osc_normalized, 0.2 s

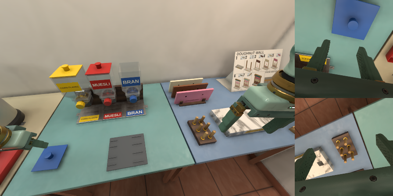R 334 -258 1062, 0 0 -100, 0 100 0, 110. L 333 433 902, 25 3 -97, -13 99 0, 50. Base. Camera 178 2 1308, 73 2 -68, 3 -100 0

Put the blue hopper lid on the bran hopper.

[0.000, 0.000, 0.000, 0.000, 0.000, 0.000, -1.00, -0.070, 0.071, -0.153, 0.000, 0.000, 0.000, 0.10, 0.000, 0.000, 0.000]
